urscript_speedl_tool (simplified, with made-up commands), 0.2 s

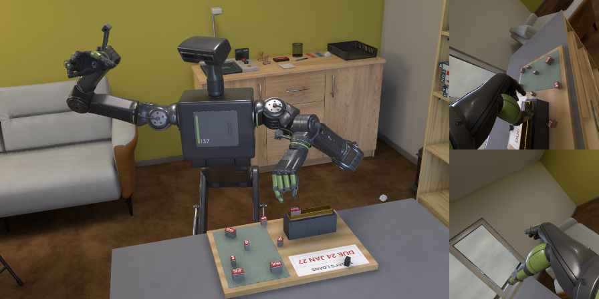R -406 294 1283, 49 2 -87, -85 -22 -48, 96, tips 15 -12 123, 21 106 124, 4 106 125, -13 107 122, -28 104 102. L 143 689 1134, 8 96 -28, 74 14 66, 21, tips 15 -22 124, 15 -72 125, 6 -44 74, -10 -40 66, -22 -39 60. Base. Camera 820, -3 42 91, 100 6 0

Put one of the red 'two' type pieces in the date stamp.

right: speedl(in_tool([0.000, 0.000, 0.000, 0.00, 0.00, 0.00]), a=5)
right: rq_move(0)
right: set_thumb([0.000, 0.000, 0.000])
right: set_index([0.000, 0.000, 0.000])
right: set_middle([0.000, 0.000, 0.000])
right: set_ring([0.000, 0.000, 0.000])
right: set_little([0.000, 0.000, 0.000])
left: speedl(in_tool([0.106, -0.043, 0.069, -0.03, -0.06, 0.72]), a=5)
left: rq_move(198)
left: set_thumb([0.000, 0.000, 0.000])
left: set_index([0.000, 0.000, 0.000])
left: set_middle([0.000, 0.000, 0.000])
left: set_ring([0.000, 0.000, 0.000])
left: set_little([0.000, 0.000, 0.000])
set_base([0.000, 0.000, 0.00])
